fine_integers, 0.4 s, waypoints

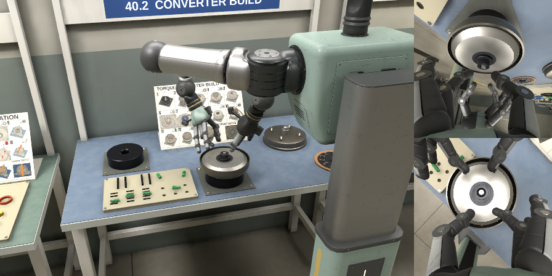R 364 226 151, 31 31 -90, 74 -67 2, 32, tips 0 -25 144, 23 87 140, 0 25 147, -23 88 140. L 425 294 151, -41 -38 -83, 73 -68 -5, 33, tips 0 25 144, 23 -88 140, 0 -26 147, -23 -88 140. Base. Camera -803 591 827, 86 -19 -47, -22 -97 -2
36425,22582,15094,-26573,-11857,-6269,3214,0,-2456,14430,2303,8692,14046,0,2528,14658,-2303,8777,14025,42539,29415,15066,25881,11513,-8194,3272,0,2453,14425,2303,-8845,13962,0,-2589,14697,-2303,-8844,13989,0,0,0

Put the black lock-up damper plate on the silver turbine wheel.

35856,21892,16094,-26613,-11857,-6233,5878,0,-3949,14460,2303,10179,12955,0,3728,14658,-2303,10175,12965,43108,30106,15866,25928,11458,-8197,5839,0,3853,14525,2303,-10143,13028,0,-3735,14605,-2303,-10303,12863,9,33,6
